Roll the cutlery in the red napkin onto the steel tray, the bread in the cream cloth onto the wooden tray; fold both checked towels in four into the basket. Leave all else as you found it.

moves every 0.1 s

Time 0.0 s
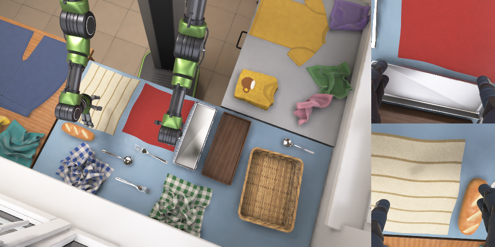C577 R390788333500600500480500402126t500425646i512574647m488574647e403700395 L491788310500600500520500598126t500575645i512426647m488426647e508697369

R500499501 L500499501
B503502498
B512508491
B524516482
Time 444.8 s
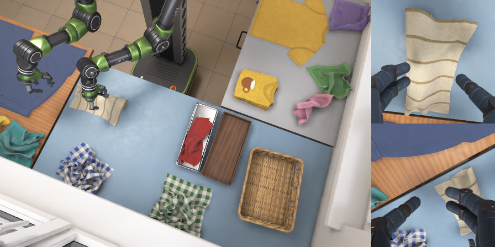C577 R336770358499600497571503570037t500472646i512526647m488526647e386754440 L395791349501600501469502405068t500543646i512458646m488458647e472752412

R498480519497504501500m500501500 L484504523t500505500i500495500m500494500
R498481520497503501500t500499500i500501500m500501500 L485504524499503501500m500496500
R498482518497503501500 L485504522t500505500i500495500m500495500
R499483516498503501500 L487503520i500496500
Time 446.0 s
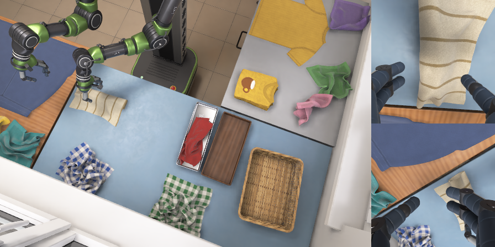C577 R335760367497600491575508565039t500471646i512527647m488527647e386755444 L387794361499600500464499407083t500551646i512451647m488450647e470752416

hold
L501505500
L501511500500499500500
L502521499500498500500
L502527499501497499500
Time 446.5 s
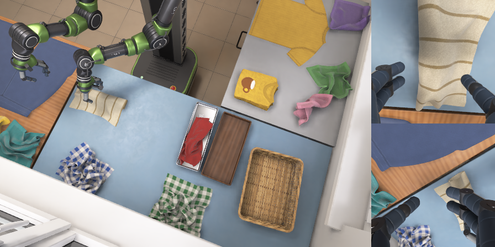C577 R335760367497600491575508565039t500471646i512527647m488527647e386755444 L387796360500600500465500406083t500551646i512451647m488450647e470752416

L502529498
L501527499500498500500
L501522499
L501518500
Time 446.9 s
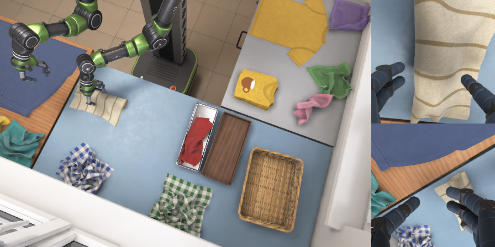C577 R335760367497600491575508565039t500471646i512527647m488527647e386755444 L387805360500600500467500405083t500551646i512451647m488450647e470752416

L502515501
L502514501
L502512501
L501509501
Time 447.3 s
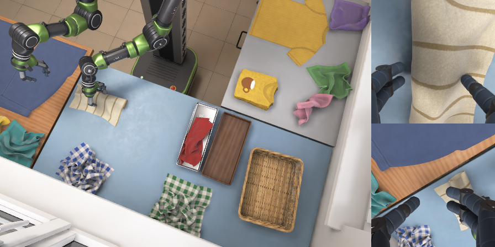C577 R335760367497600491575508565039t500471646i512527647m488527647e386755444 L387810360500600500468500405083t500551646i512451647m488450647e470752416

hold
hold
hold
hold
Lt500492500i500509500m500508500
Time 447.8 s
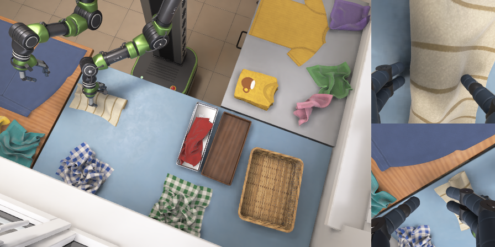C577 R335760367497600491575508565039t500471646i512527647m488527647e386755444 L387812360500600500468500405083t500551646i512451647m488450647e470752416

Lt500488500i500512500m500512500
Lt500488500i500512500m500512500
Lt500488500i500512500m500512500
Lt500488500i500512500m500512500
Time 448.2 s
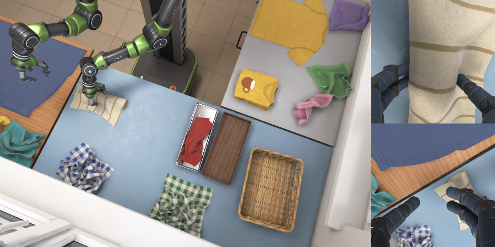C577 R335760367497600491575508565039t500471646i512527647m488527647e386755444 L387812360500600500468500405063t500541646i512461647m488460647e470752416

Lt500500499i500512500m500512500
Lt500497499i500502499m500502499
Lt500492499i500504499m500504499
Lt500487499i500505499m500505499
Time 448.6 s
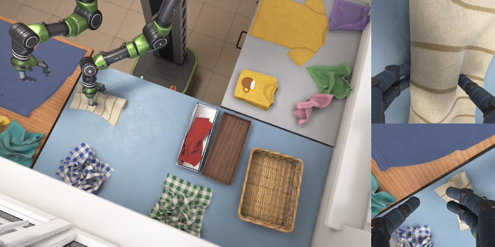C577 R335760367497600491575508565039t500471646i512527647m488527647e386755444 L387812360500600500468500405063t500543645i512463647m488462647e470752416

Lm500506499
hold
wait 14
L501497501
L501494501
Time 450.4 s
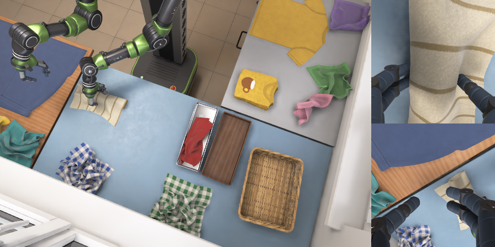C577 R335760367497600491575508565039t500471646i512527647m488527647e386755444 L387812360500600500468500405063t500542646i512462647m488461647e470752416

L501491501500499500500
L501489500
L501487500t500489499m500507499
L502485500i500507499
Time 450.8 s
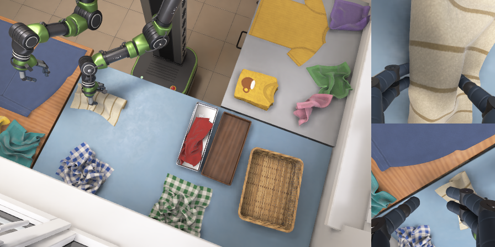C577 R335760367497600491575508565039t500471646i512527647m488527647e386756444 L387809360500600500468500405061t500540646i512463647m488461647e470752416

L503483500
L505481499500499500500m500508499
L506479498
L508477498501498500500
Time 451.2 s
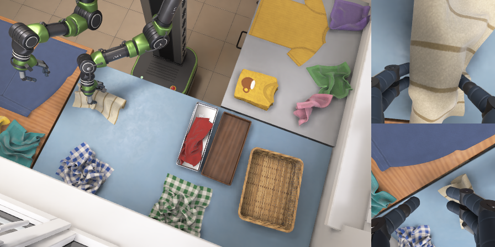C577 R335760367497600491575508565039t500471646i512527647m488527647e386755444 L388804360500600500469500405061t500540646i512463647m488461647e470752416

L510476497
L512476496500497500500
L514478495500497500500
L519480494500495500500
